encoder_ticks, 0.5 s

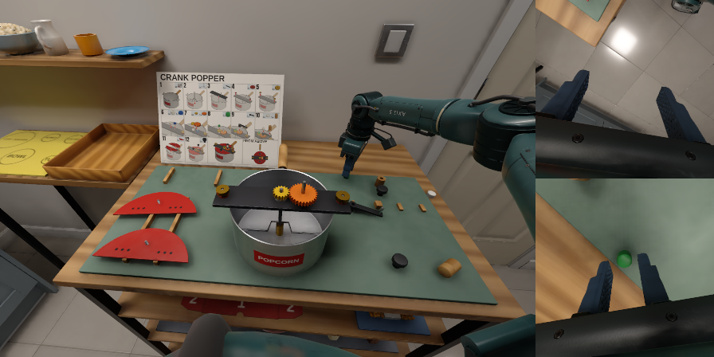R joints 93 41 -113 52 -75 76 146, 587 -389 880, 0 0 -100, -69 73 0, 30. L joints 138 77 -126 117 -76 95 -48, 364 360 1032, 0 -1 -100, -100 -8 0, 78. Torso joints 376. Base. Head -13 41. Camera 112 -19 1313, 74 -17 -65, -23 -97 0
3112,2511,763,2644,1197,2910,3708,30,3620,2926,615,3381,1183,3132,1505,78,376,0,0,2048,1899,2509

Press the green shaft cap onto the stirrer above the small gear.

3090,2506,764,2633,1195,2891,3703,30,3619,2926,615,3382,1183,3132,1505,78,376,0,0,2048,1900,2510
